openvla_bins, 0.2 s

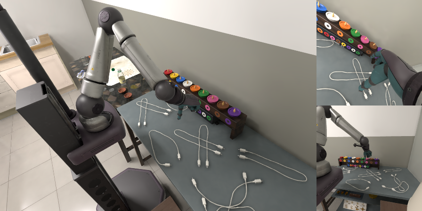R 151 30 823, 17 71 68, 85 -46 26, 72, tips 15 -12 123, 15 105 124, 7 44 75, -10 40 67, -21 40 60. Base. Camera 801, -13 -75 -65

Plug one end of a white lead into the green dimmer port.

142 133 129 143 148 132 191 128 128 128 128 128 128 128 128 128 128 128 128 128 128 128 128 128 128
